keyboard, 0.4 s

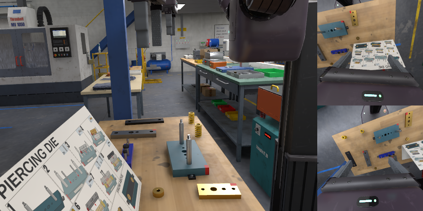R 52 -41 1015, 0 100 0, -16 0 -99, 110. L -15 -5 491, 0 100 1, -19 1 -98, 110. Base. Camera 431, -1 25 97, 100 4 0

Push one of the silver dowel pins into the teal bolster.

R> a1 s1 L> s1 B 18 75 0.0
